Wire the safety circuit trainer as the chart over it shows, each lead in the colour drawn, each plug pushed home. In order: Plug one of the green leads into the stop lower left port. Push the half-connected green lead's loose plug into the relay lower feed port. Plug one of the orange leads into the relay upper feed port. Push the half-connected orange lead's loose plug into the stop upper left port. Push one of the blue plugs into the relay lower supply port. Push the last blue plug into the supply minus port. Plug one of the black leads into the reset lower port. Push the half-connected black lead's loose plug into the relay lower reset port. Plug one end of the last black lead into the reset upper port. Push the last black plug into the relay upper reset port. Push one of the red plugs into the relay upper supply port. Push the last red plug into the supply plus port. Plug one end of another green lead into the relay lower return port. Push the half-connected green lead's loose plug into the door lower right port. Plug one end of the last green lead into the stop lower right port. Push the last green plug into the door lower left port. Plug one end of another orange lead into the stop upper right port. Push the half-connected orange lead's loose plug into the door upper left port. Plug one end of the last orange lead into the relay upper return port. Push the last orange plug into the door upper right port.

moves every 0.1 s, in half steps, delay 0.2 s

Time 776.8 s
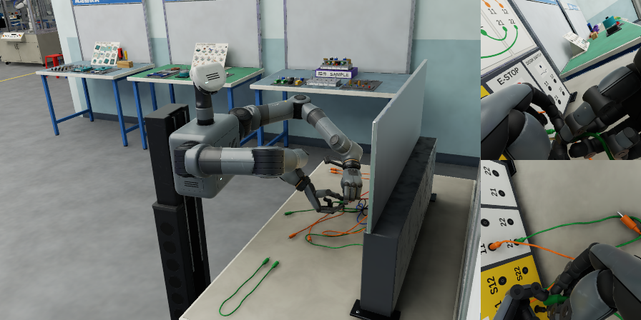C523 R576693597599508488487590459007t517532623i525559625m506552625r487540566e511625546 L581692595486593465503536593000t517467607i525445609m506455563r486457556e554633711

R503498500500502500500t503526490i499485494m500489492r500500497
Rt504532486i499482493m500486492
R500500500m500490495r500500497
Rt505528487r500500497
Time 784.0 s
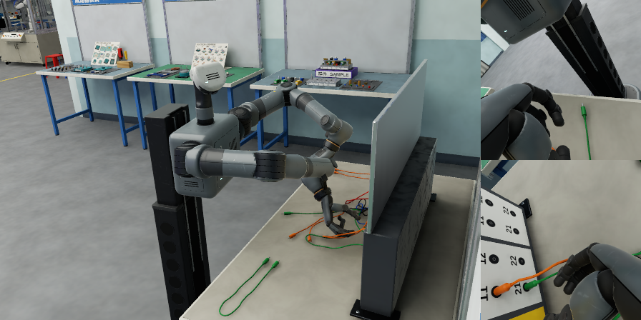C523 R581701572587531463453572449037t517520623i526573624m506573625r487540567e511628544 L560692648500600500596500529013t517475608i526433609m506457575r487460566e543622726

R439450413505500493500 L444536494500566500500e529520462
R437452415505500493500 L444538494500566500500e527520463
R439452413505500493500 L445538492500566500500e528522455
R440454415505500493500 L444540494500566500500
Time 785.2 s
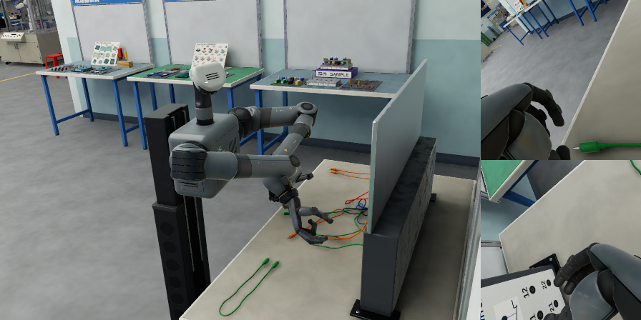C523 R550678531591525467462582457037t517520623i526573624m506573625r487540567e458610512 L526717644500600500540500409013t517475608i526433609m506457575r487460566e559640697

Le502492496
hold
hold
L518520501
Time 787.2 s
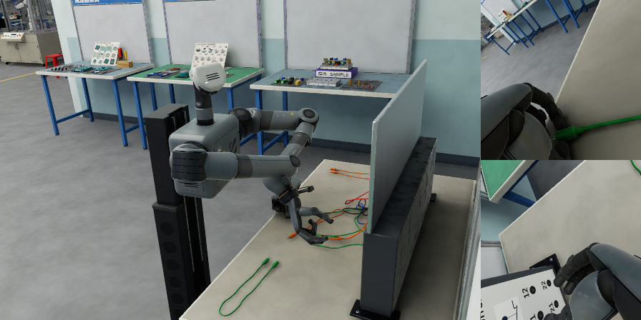C523 R550678531591525466462582457037t517520623i526573624m506573625r487540567e458610512 L529728644500600500532499405005t518470607i525441608m506457575r487460566e559645694

Lt499500500i500501500
Lt500497499i500503498m500500498r500500498
Lt501493497i500506496m500500497r500500497
R501500502 L500502500m500500497
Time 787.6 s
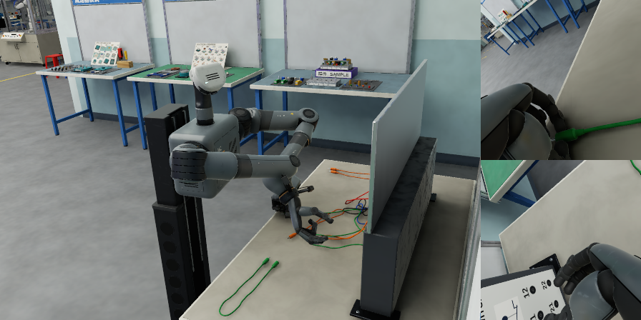C523 R550678531591524466462582457037t517520623i526573624m506573625r487540567e458610512 L529728644501600500532499405002t517469607i525444609m506457575r487460566e559645695

R502500512502498499500 L500492500t501491497i499508496m500500497r500500497
R501502524502496499500 L500478500501498502500m500500497r500500497
R504506540502494499500 L507464492500486500500m500500497
R505508552503492498500 L518456483500472500500i499508496m500500497r500500497
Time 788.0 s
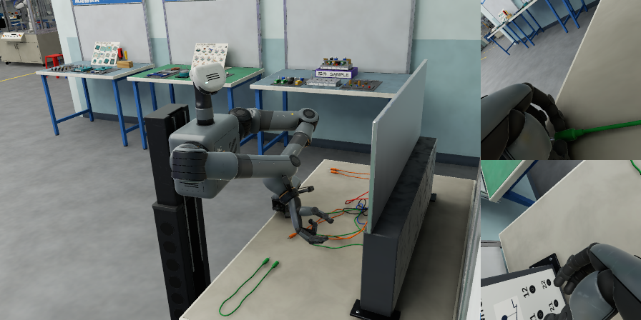C523 R550678532591524467463582457037t517520623i526573624m506573625r487540567e459610512 L529728644500600500532500405000t517467606i525444608m506457571r487460563e559644695

R508508555503492498500 L532456472503454500500
R508508555504492499500 L541458462503440500500m500500497r500499497
R508508555504492499500 L545460457501434502500
R505506555505492496500e538496513 L546462455501432502500t503491497m500500497r500499498e500482503
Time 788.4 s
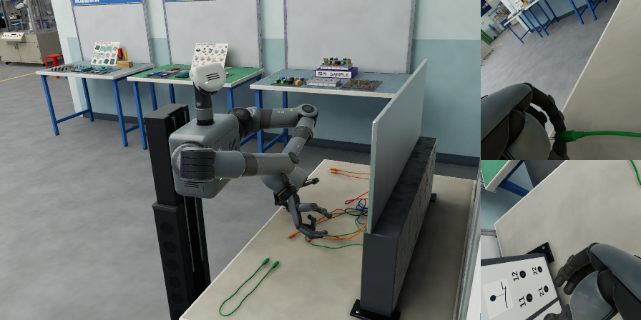C523 R552679542593523472466583457037t517520623i526573624m506573625r487540567e465610513 L532719640500600501550500413000t516467607i525445608m506456568r487460560e559640696

R505506555505492496500 L546466458504430502500e501482502
R506506556503490498500 L546468458504432502500e501488502
R506508556504490499500 L546468458504432505500m500499499r500499499e500492503
R506508556504492499500 L548468457502432506500e501494504
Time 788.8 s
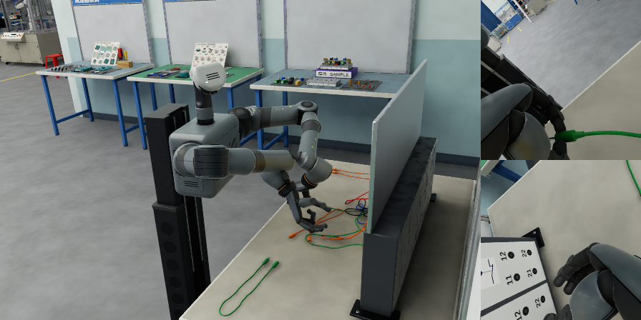C523 R553680554595522478470585458037t517520623i526573624m506573625r487540567e473610516 L542711631498600503586503449000t517467607i525445608m506456565r487459557e559637697

R506508556503492498500 L546472458502432506500e499494506
R506506556503492498500 L544474460501432507500e499494508
R505506555506492498500 L546474461499432508500
R505508555506490498500 L547476460500432510500
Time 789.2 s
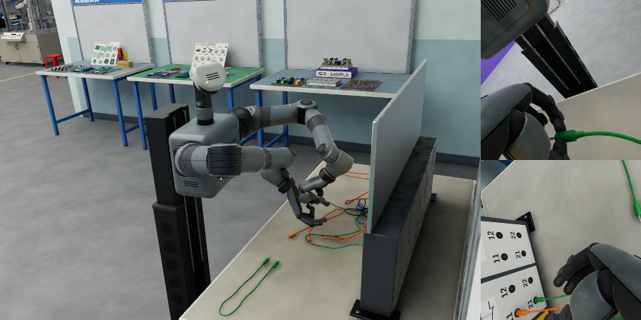C523 R555682566596522485474587458037t517520623i526573624m506573625r487540567e482611520 L552704622493600503600507497000t517467607i525445608m506456564r486458556e559635697

R507508553503490498500 L546480461499432511500
R507508553503492498500 L546480461497434510500e495494517
R507506553503492498500e537510527 L544482462495434509500e491492520
R506506556503492498500e537504527 L544482462493432511500e494494528
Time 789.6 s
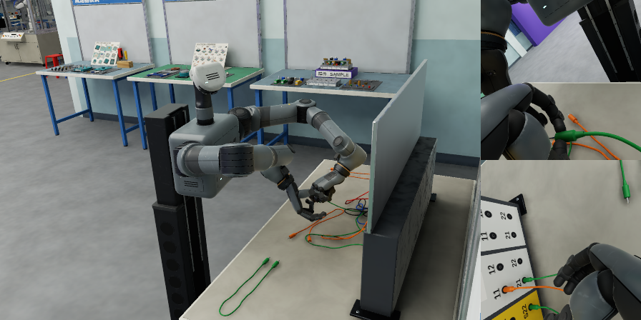C523 R557684578598520492478589459037t517520623i526573624m506573625r487540567e490613525 L561699613484599498588515546000t517467607i525445608m506455564r486458556e558635700

R505506555503492498500e536504533 L543486464490432510500e491494530
R507510553504492499500 L543488464489434512500e488496530
R514510543504492499500 L543490464487434510500e490492526
R521512529 L540492463486436508500e490488523
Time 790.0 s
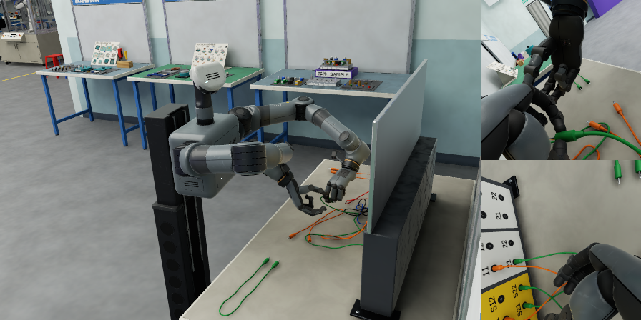C523 R558685588598519497481590460037t517520623i526573624m506573625r487540567e498615531 L570695605480597487559522578000t517467607i525445608m506455564r486458556e557633705

R530514515 L530494471488448504500e491488520
R535514505 L519494479490462503500e493484513
R528516500 L507498489494480502500
R520512499500498500500
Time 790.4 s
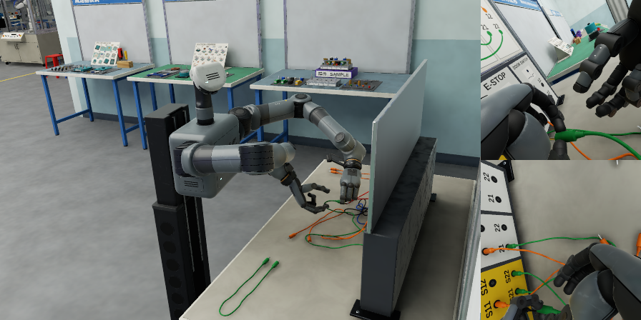C523 R563688597598518501484591461037t517520623i526573624m506573625r487540567e503618536 L580693596484594469511533594000t517467607i525445608m506455564r486458556e555631709

R512504498 L500500500
hold
hold
hold
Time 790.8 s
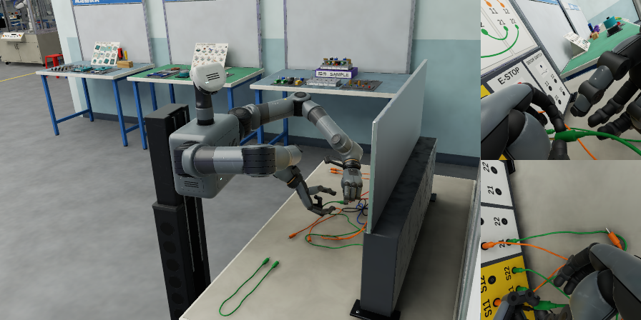C523 R568690597598518501484591461037t517520623i526573624m506573625r487540567e505620537 L581692595485593465502536593000t517467607i525445608m506455564r486458556e554630710

hold
hold
L497502500
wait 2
L500500500t503491496
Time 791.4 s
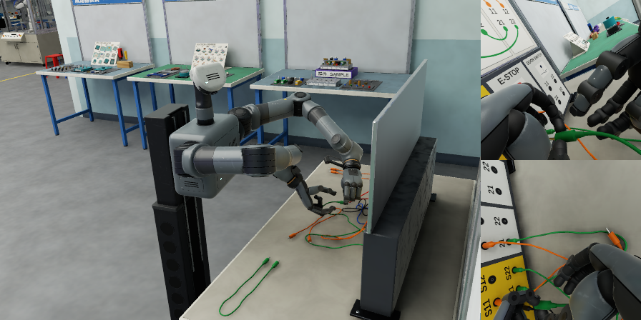C523 R568690597598518502484591461037t517520623i526573624m506573625r487540567e504620537 L581692594485593465502536593000t517467607i525445608m506455564r486458556e555630710

hold
Rm500499500
R510504503500504497500t500505500i500496500m500495500
R525508503498510494500
R534512504497514492500i500496500m500495500
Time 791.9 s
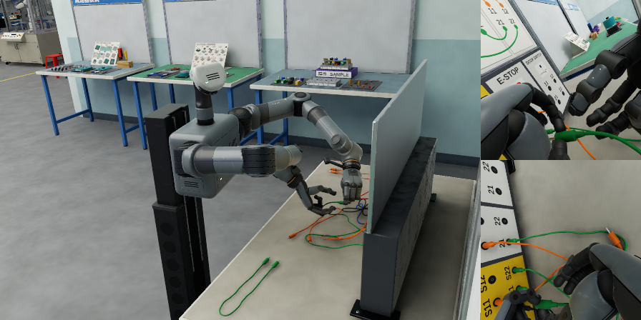C523 R568690597598518501484591461036t517520623i526573624m506573625r487540567e504620537 L581693594485593465502536593000t517467607i525445608m506455564r486458556e555630710

R535512503498514494500t500504500i500496500m500497500
R524508501499508496500t500501500i500499500m500499500
R510502500499504498500t500499500
Rt499500500i500499500m500499500
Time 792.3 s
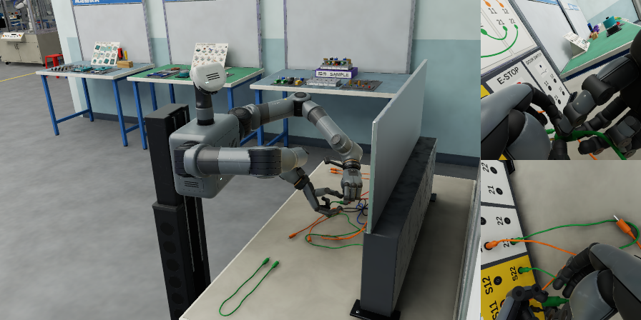C523 R575692597599513492485591461025t517526623i525568624m506567625r487540567e509624542 L581693595485593465502536593000t517467607i525445608m506455564r486458556e555630710

Rt500506499i500497500m500496499r500500498
Rt500502500i500498500m500499500r500499500
R500500500t501506499i500498499m500497499r500500499
Rt500499500i500499500m500499500r500500501
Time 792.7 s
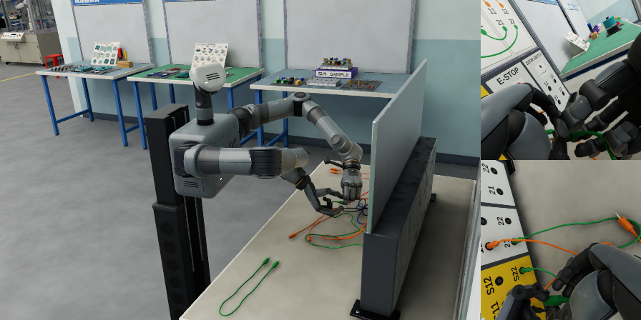C523 R575692597599513491485591460021t517528623i525566624m506565624r487540566e510624543 L581692594485593465502536593000t517467607i525445608m506455564r486458556e555630710

Rt500502500i500497500m500496500
Rt500501501
Rt500502501i500496501m500496501
Rt500503500i500496500m500496500
Rt500505500i500495500m500495500
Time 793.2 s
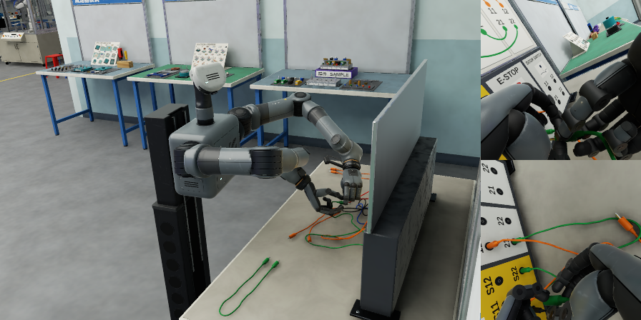C523 R575692597599513491485591460016t517530623i525563624m506562624r487540567e510624543 L581692594485593465502536593000t517467607i525445608m506455564r486458556e555630710

Rt500505500i499494500m500495500 Lt504491495
Rt500499500m500495500
Ri500500499m500495500
Ri500501499m500495500
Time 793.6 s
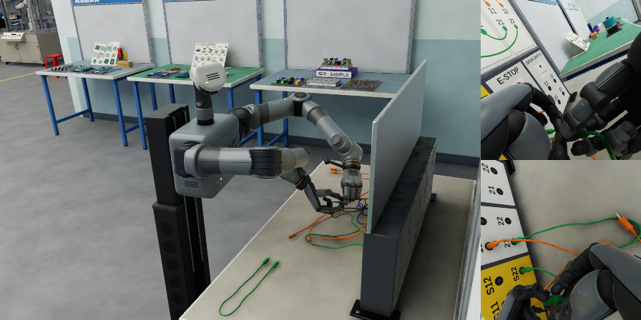C523 R575692597599513491485591460009t517533624i525559625m506557624r487540567e510624543 L581693594485593465502536593000t517467607i525445608m506455564r486458556e555630710

Rm500495500
Rt500505499i500498499m500498499
Rt501516495i499491497m500494496r500500498
Rt502520494i499490497m500492495r500500497
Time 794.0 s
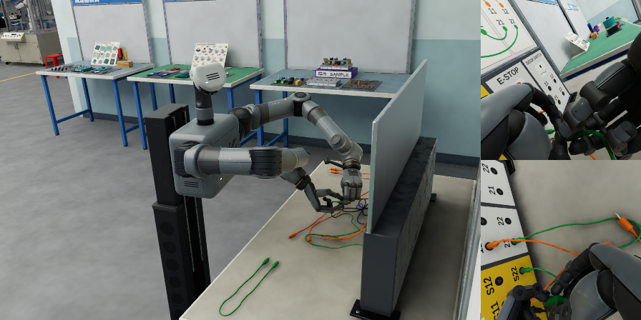C523 R575692597599513491484591460007t517531624i525559625m506551625r487540567e510624543 L581692595485593465502536593000t518467607i525445608m506455564r486458556e555630710

Rt502520493i499489497m500492495
Rt503521492i499488496m500492496r500500497
Ri499487495m500493496r500500497
hold
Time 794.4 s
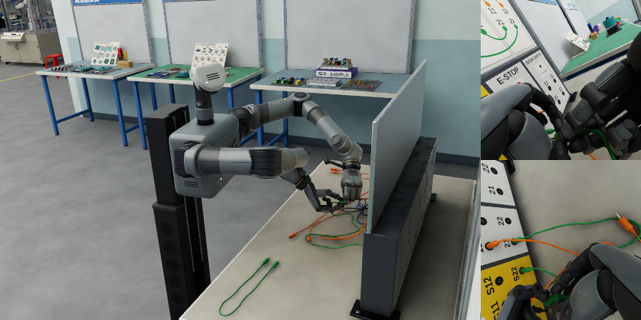C523 R575692597599513491485591460001t517536623i525559625m506547623r487540564e510624543 L581693595485593465502536593000t518467607i525445608m506455564r486458556e555630710

Rt503521492i499486495r500500497
hold
Lt502493497i500506497
Rm500493497r500501497 Lt501498499i500502499
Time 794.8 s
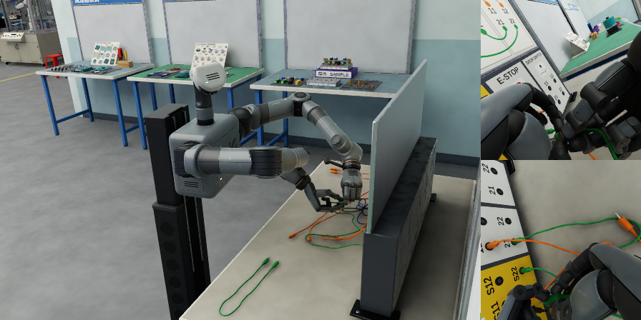C523 R575692597599513491485591460000t517536623i525559625m506546622r487540561e510624543 L581693595485593465502536593000t518467607i525445608m506455564r486458556e555630710

Lt500501500i500499500
Lt500501500i500499500
Lt500502500i500498500
Ri499485495m500494496r500501499 Lt500502500i500498500
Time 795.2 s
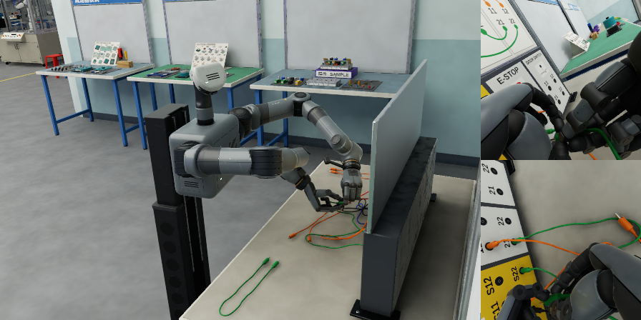C523 R575692597599513491484591460000t517537623i525559625m506545623r487541558e510624543 L581693595485593465502536593002t518468607i525444609m506455564r486458556e555630710

Lt500506500i501492500m500500502r500501502
Lt500509500i501490500m500500506r500501505
Lt500507500m500502507r500502506
Lt500502500m500501507r500502506
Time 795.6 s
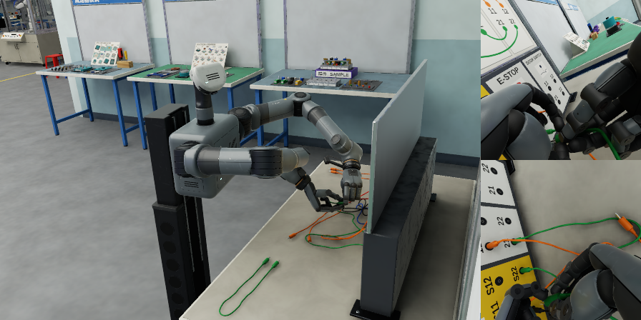C523 R575692597599513491485591460000t517537623i525559626m506545622r486542557e510624543 L581692594485593465502536593007t518472607i525440609m506455564r487458557e555630710

Lm500500505r500501505
L503496500m500499504r500500504
L510490503502500499500
L522480511t500499500
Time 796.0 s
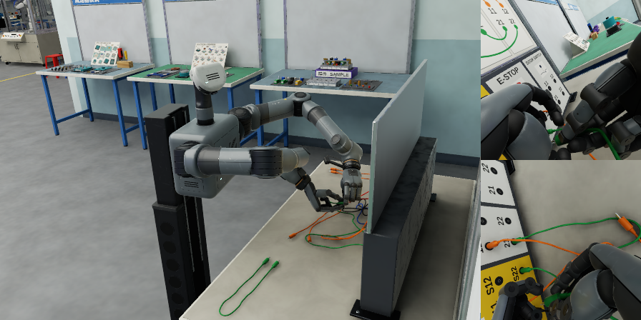C523 R575692597599513491485591460000t517537623i525559626m506545622r486543556e510624543 L581693594485593465502536593016t518478607i526432609m506457572r487460564e555630710

R499498498 L528472526505502496500t500498500
R498498491498500501500 L526472558511506494500
R497494477495502504500 L523476589517510492500
R492488445491508507500 L517480609518512491500e469472548
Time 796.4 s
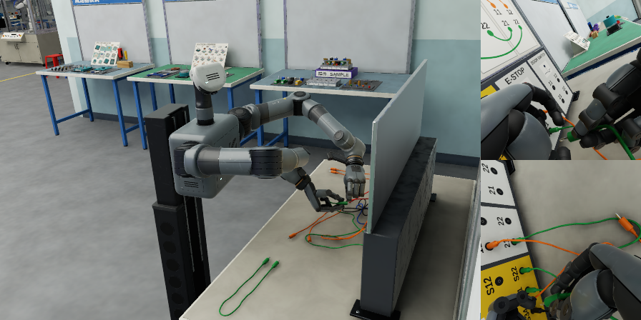C523 R575692597599513491484591461000t517537623i525559626m506545622r486543556e510624543 L585689597487593467503534594015t518476607i526432609m506456575r487460566e554629711

R490480413486514511500 L515480616520512489500e466470547
R488476392481518515500 L515482616521512491500e465472543
R485476384480520516500t503523491i499484494m500493496 L515484616523514490500
R486480383480518516500 L517484617523514490500
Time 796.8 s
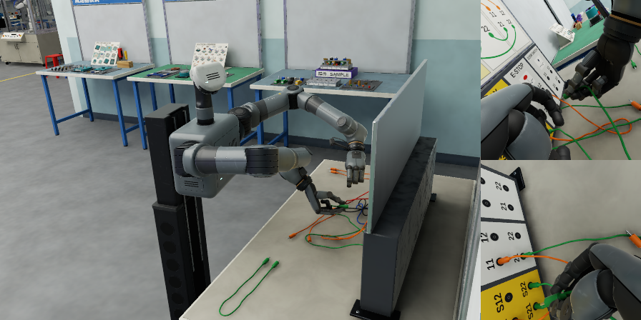C523 R574690586597518485477587456000t517537623i525559626m506545622r486543556e506621538 L590684619492597479513522597014t518475607i526432609m506456575r487460566e548623721

R486486386480516513500t503525489i499482493m500492495 L514484611521512491500
R484504387485514510500t503523490 L510488589516510495500
R481526390489512509500t503523491i499483494m500493496e459498464 L506492559512506496500
R480544391492508506500t503521492i499484494e460506466 L504496527
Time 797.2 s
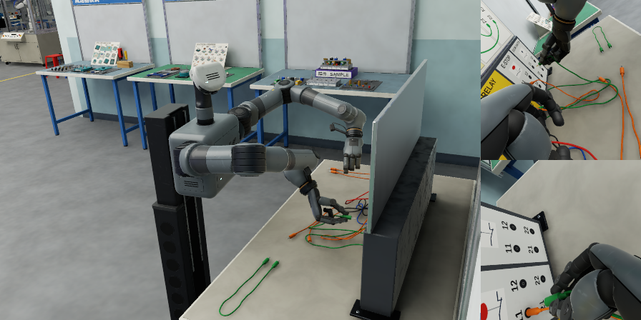C523 R570686560592525470462576448000t517538623i525559626m506545622r486543556e496615529 L593681644498600495523506597014t518475607i526432609m506456575r487460566e540619729

R479550397495506504500e461514467 L501500507503502500500
R479558409497504502500i499483494e468522472
R480564424t503522491e474524477
R481566434t503523490i499482493m500492495
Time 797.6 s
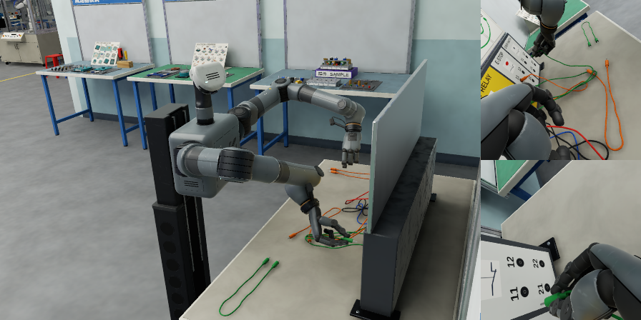C523 R567693540589527463456571446000t517538623i525559626m506545623r486543556e487617521 L594680652501600499525500597014t518475607i526432609m506456575r487460566e537618731

R481564441t504526488i498481492m500491494
R484554454t504529487i498479492m500489494
R488538469t504530486i498479491m500489493
R493518485
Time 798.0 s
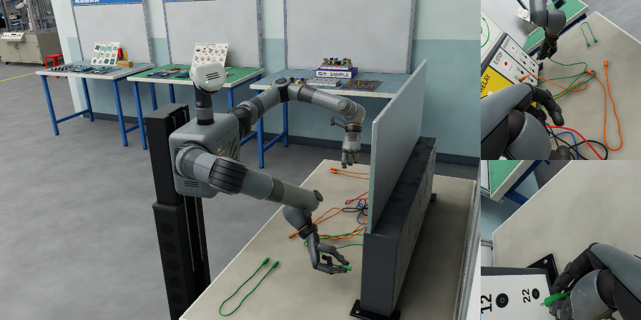C523 R562706524588527461454570446000t517538623i525559626m506545622r486543556e482622517 L594680652500600500526500597014t518475607i526432609m506456575r487460566e537619731

R496504495498500501500t503524490i498482493m500492495r500501500
Rt503522491i499483494m500493496
hold
hold
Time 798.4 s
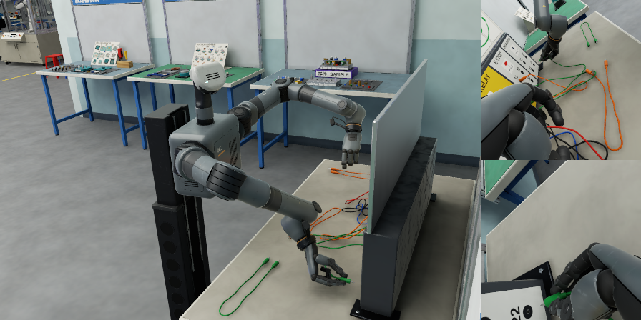C523 R560713518588528461454570445000t516538623i525559626m506544622r486543556e481625516 L594680652500600500526500597014t518475607i526432609m506456575r487460566e537619731

hold
R515500496499506496500 L500498500
R528500493498508494500
R532502492496508495500
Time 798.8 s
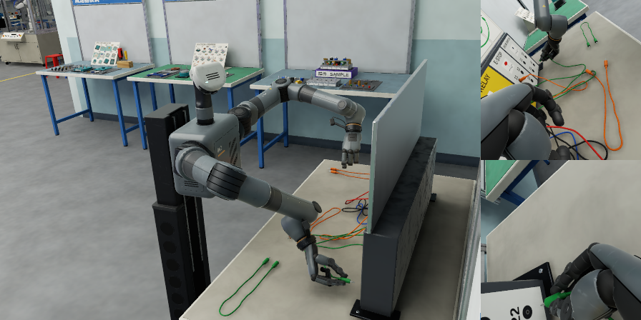C523 R560713518588528461454570445000t517538623i525559626m506544623r486543556e481625516 L594680652500600500526500597014t518475607i526432609m506456575r487460566e537619731

R531500491498504497500
R524500489
R521500488
R520500487499500498500
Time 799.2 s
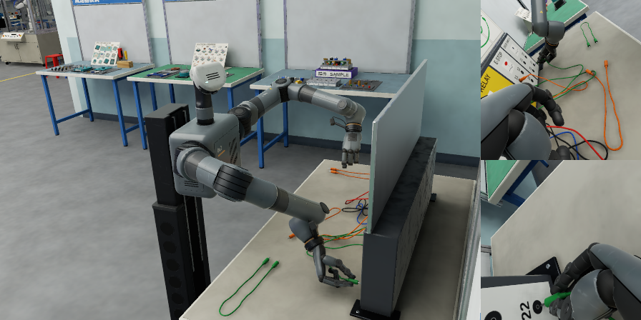C523 R566713516587524456454570446000t517538623i525559626m506544623r486543556e486628518 L594680652500600500526500597014t518475607i526432609m506456575r487460566e537619731

R524498486t503525489i498481492m500491494
R526500484t504528488i498479492m500490494
R528500483t505531486i498478491m500489493
hold
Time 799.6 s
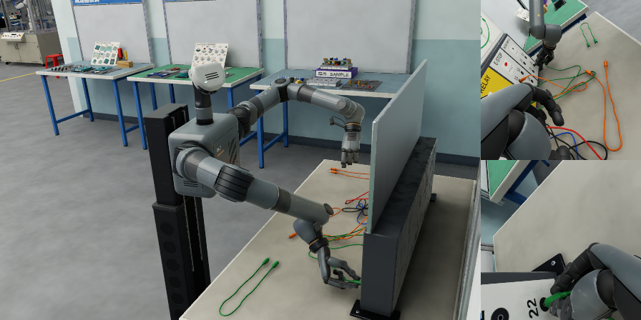C523 R569713514587523456454570446000t516538623i525559626m506544623r486543556e487629519 L594680652500600500526500597014t518475607i526432609m506456575r487460566e537619731

R520500487
Rm500489493
hold
hold
